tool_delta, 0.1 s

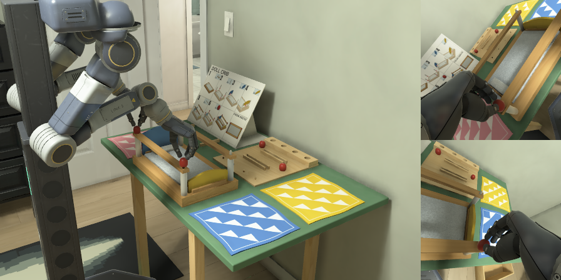R -89 596 1276, 0 100 0, 99 0 14, 8, tips 15 36 124, 22 58 126, 4 59 126, -13 58 122, -28 60 110. L -286 604 1575, 0 100 0, -99 0 -14, 7, tips 15 -36 125, 21 -58 126, 4 -58 126, -13 -58 122, -28 -61 109. Base. Camera 783, 0 40 92, 100 0 0

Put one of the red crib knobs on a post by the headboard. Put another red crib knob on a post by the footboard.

R500501498500500500492t500505500i499494499m500494499r500495500l501494499 L500500499500500500493t500494500i500506500m500506500r500505500l500504500 B500500500
